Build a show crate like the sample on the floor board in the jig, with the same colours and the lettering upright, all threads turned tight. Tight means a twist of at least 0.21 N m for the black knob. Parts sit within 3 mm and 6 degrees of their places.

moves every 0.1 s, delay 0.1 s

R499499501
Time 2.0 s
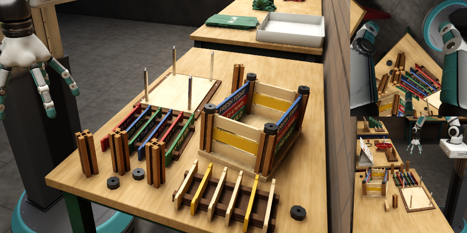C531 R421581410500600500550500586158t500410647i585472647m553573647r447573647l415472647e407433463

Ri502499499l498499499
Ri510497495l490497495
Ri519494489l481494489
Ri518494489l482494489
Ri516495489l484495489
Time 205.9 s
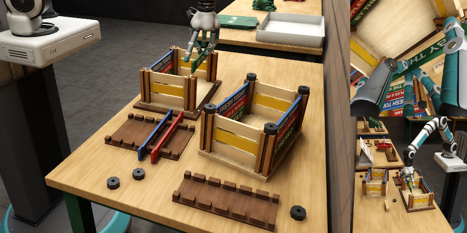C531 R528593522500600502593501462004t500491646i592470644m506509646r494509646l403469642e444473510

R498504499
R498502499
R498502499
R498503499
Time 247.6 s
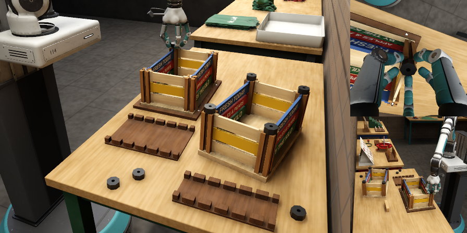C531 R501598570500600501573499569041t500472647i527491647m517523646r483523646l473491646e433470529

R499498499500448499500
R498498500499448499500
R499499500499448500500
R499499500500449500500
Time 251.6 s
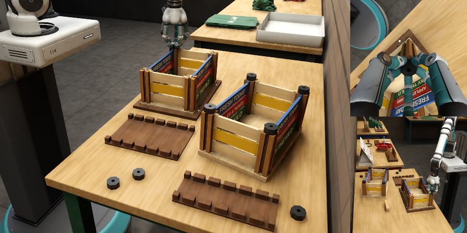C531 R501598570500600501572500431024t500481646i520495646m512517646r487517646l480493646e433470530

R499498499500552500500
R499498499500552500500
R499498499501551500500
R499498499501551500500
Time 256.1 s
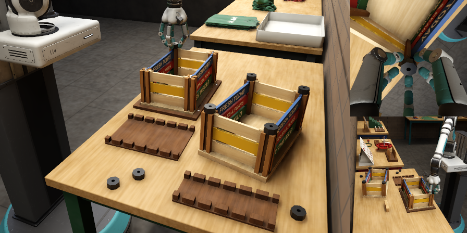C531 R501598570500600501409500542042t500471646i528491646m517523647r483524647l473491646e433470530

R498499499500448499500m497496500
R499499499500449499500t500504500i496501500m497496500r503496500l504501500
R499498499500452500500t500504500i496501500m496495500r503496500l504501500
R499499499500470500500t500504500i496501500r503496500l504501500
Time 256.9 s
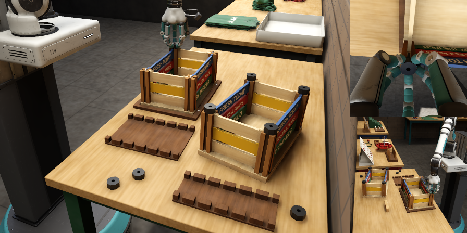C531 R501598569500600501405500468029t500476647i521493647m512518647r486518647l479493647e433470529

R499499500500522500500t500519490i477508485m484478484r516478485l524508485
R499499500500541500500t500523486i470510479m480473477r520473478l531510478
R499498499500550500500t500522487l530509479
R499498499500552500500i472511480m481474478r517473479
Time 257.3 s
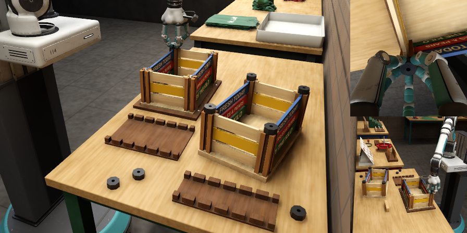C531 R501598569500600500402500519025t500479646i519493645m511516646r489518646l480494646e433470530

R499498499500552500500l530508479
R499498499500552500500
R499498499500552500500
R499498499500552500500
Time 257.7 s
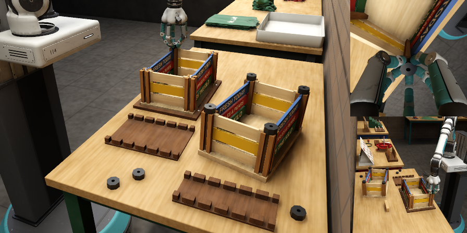C531 R501598569500600500444500583025t500479646i519493645m511516646r489518646l480494646e433470530

R499498499500551500500
R499498499501551500500
R499498499501552500500i473512480r516472479
R499498499500552500500
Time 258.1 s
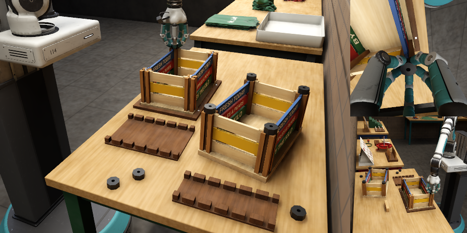C531 R501598570501600501518499598025t500479646i519493645m511516646r489518646l480494646e433470529

R499498499500552500500
R499498499500552500500
R498498499500552500500
R498498499501552500500
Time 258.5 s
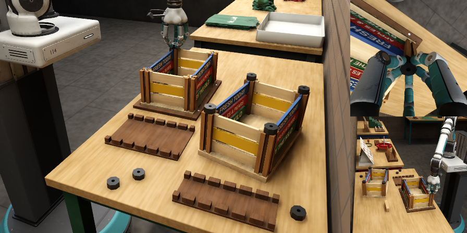C531 R501598570501600500583499556025t500479646i519493645m511516646r488517646l480494646e433470530

R498498499501552500500
R498498499501552501500
R498498499501551501500
R498498499500551500500
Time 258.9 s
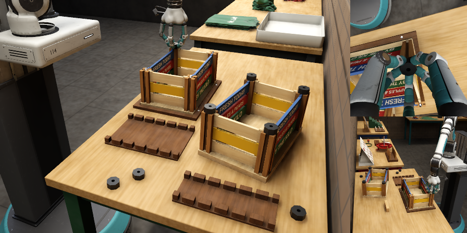C531 R501598569500600501596500473025t500479646i519493645m511516646r488517646l480494646e433470529

R498498499500552500500i473513481r515472479l530507479
R498498499501552500500
R498498499501552500500
R498498499500552500500
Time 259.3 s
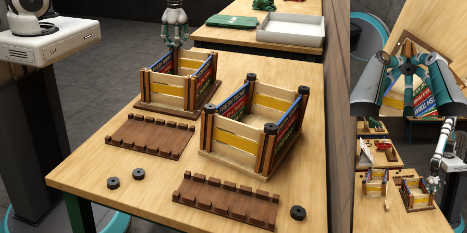C531 R501598569501600501557500418025t500479646i519493646m511516646r488517646l480493646e433470529

R498498500500552500500
R498498500501552500500
R498498500501552500500
R499498500500552500500t500516491i479510486m486479485r512478485l524506485
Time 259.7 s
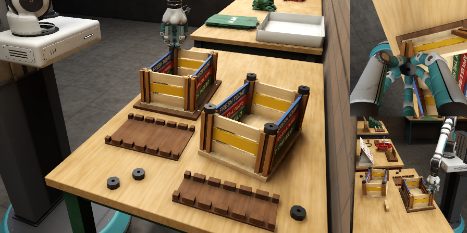C531 R501599569500600501482501402025t500479646i519494646m511516646r488517646l480493646e433470529

R499498500500551500500t500506497i492504496m495492496r504492496l509502496
R499498500501548500500t500499500i501500500m501500500r500500501l500500501
R499498500501530500500r500501500l499500500
R499498500500511500500t500499500m500500499
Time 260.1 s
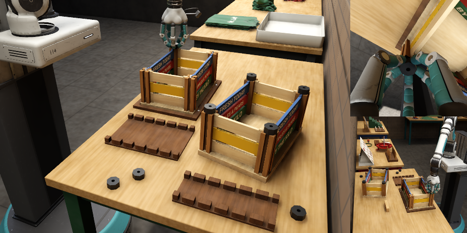C531 R501598569500600501426501432029t500477646i521493646m512518647r487519647l479494647e433470529

Ri500500499m500500499r499500499l500499499
Rt500497499i502500499m501502499r498501499l498498499
Rt500495500i506499499m504506499r496504499l494497499
Rt500495500i506499500m505507499r495504499l494498500
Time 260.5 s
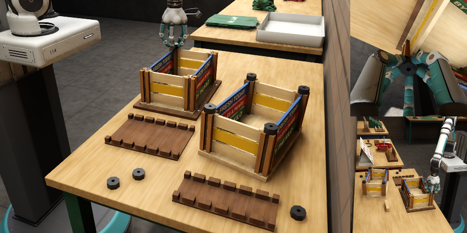C531 R501598569500600501425500434034t500475645i523492645m514520646r486521646l477492646e433470530

R498499499500488499500t500497501i505499501m503505500r497503500l496499501
R498499499500467499500m502502501
R499499499500453500500
R499499500500449500500
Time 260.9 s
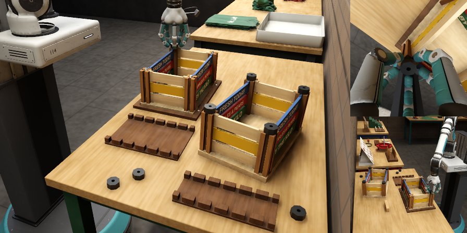C531 R501598569500600501459501409043t500472646i528491646m517524647r482524646l473491647e433470529

R499499499500448500500
R499499499500448499500
R499499499500449499500t500499500
R498499500499449500500
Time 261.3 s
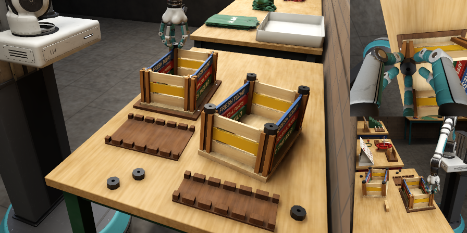C531 R501598569501600501544500410043t500471646i528491646m518524647r482524646l473491647e433470529

R499499500499448500500
R499499499500448500500
R499499499500448500500
R499499499500448500500
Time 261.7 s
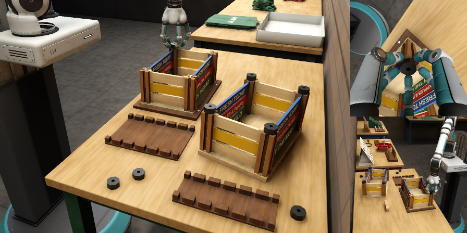C531 R501598569500600500591500459043t500471646i528491646m518524647r482524646l473491647e433470530

R499499500500449500500
R499499500500449499500
R498499499500448499500
R498499499500448500500
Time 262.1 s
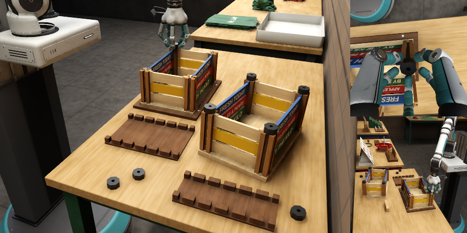C531 R501598569501600501590499544043t500471646i528491646m518524647r482524646l473491647e433470529

R499499499500448500500
R499499500500448500500
R499499500499449499500
R499499499499449499500
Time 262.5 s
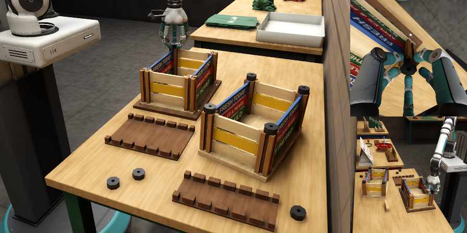C531 R501598569501600500533500595043t500471646i528491646m518524647r482524646l473491647e433470530

R499498499500448500500
R499498499500448500500
R499499499500448499500
R498499500500448499500
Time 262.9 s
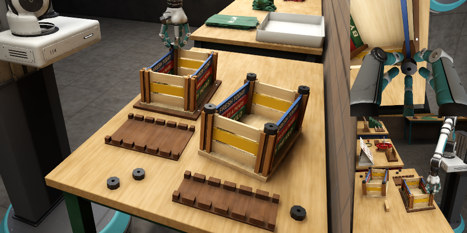C531 R501598569501600501465500594043t500471646i528491646m518524647r482524646l473491647e433470529

R498499500500449500500
R499499500499449500500
R499499499499448499500t500503500i497500500m498497500r502498500l504501500
R499499499500448499500t500505500i496501500m497495500r503497500l505502500
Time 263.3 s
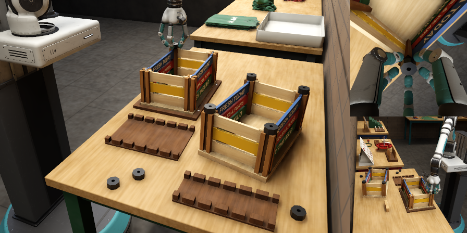C531 R501598569501600500405501532041t500472646i527491646m517523647r483523646l474491647e433470530

R499499499500448500500r503497500l505502500
R499499499500448500500t500505500i496501500m496495500r503496500l505502500
R499499500500460500500t500505500i496501500m496495500r502496500l505502500
R498499500500481500500t500505500i496501500r502496500l505502499
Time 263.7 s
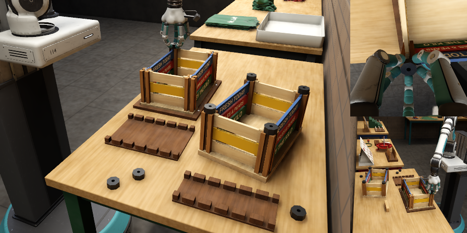C531 R501598569500600500404500472031t500477647i523492646m514519647r486520646l478493647e433470530

R498499499t500505500i496502500m500499499r503496500l501500499
Rt500500499i498501500r503496500
Rt500505497i494502497m495491495r504495497l508504496
R499499499500512500500t500514493i483506490m487481489r511485490l521508489
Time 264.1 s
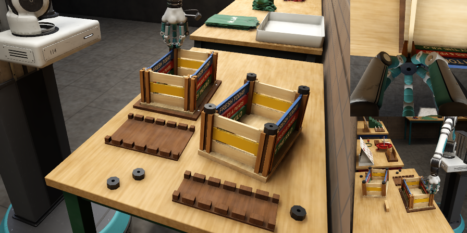C531 R501598569500600500405500468029t500478647i521493647m514519647r487517647l479492647e433470529

R499499499500533500500t500522487i473509481m481473480r517477481l530511480
R499499499500547500500t500524486i471510479m479473478r518475479l532511478
R499499499500551500500
R499498499500552500500i472509480
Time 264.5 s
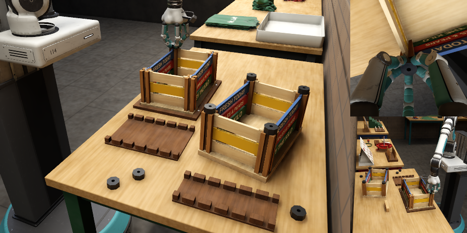C531 R501598569500600500404500528025t500480646i519494645m513517647r488517646l481493646e433470530

R498498499500552500500
R498498500500552500500m478473478
R498498500500552500500
R499498500501552500500
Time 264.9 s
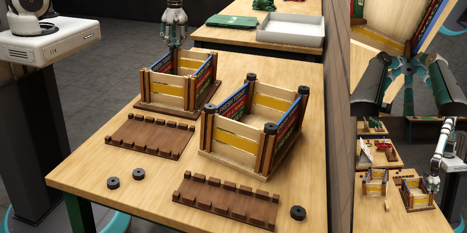C531 R501598569500600500452500588025t500480646i519494645m513517647r488517646l481493646e433470530

R499498500501551500500
R499498500500551500500
R499498500500552500500
R499498500500552500500i471508481m478474478r517475479l530512479
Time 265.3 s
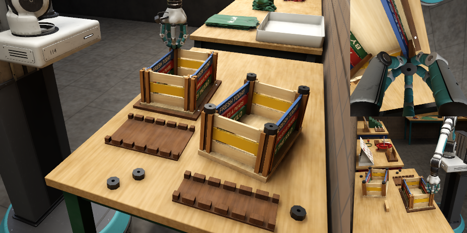C531 R501598569500600500528499596025t500480646i519494645m513517647r488517646l481493646e433470530

R499498500500552500500
R499498500501552500500
R499498500501552500500
R499498500500552500500
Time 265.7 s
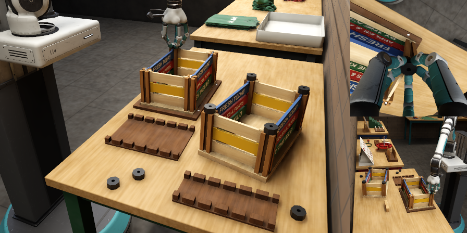C531 R501598569500600501588499548025t500480646i519494646m513517647r488516646l481493646e433470530

R499498499500552500500
R499498499501552500500
R499498499501552500500
R499498499500552500500i471507480l530513478
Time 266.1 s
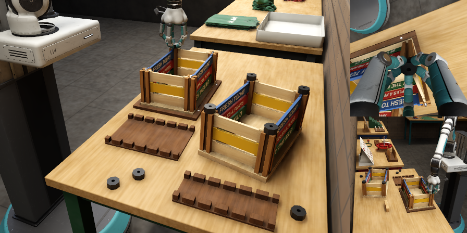C531 R501599569500600501596500472025t500480646i519494646m513517647r488516646l481493646e433470530

R499498499500552500500
R499498499501552500500
R499498499501552500500
R499498499500552500500
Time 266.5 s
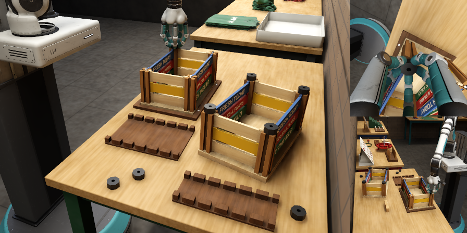C531 R501599569500600501548500412025t500480646i519494646m513517647r488516646l481493646e433470530

R499498499500551500500m477475478
R499498499501551500500
R499497499501552500500
R499497499500552500500t500512494i484504492m488486491r510486491l516507491
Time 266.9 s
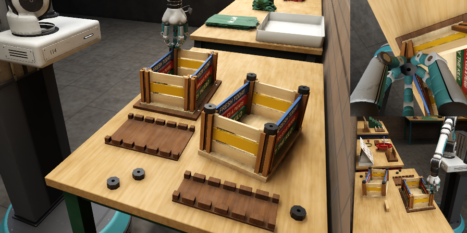C531 R501599569500600501472501404025t500480646i519494646m512518647r488516646l481493646e433470529

R499497499500552500500t500501500i499500500m500499500r501500500l501500500
R499498499500540500500t500499500i501500500m501500500r500501500l499500500
R499498499500520500500
Rt500500499i500500499m500500499r500500499l500500499
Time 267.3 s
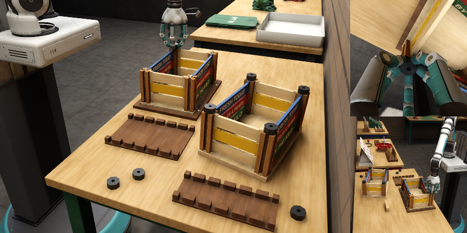C531 R501598569500600500425500434030t500478647i521493646m514519648r487519647l478492647e433470530

Rt500500499i501500499m500501499r500500499l500500499
Rt500496499i504499499m502504499r497503499l496499499
Rt500493499i507498500m504506499r496505499l493498499
R498499499500499500500t500493500i506498501m503504500r496505500
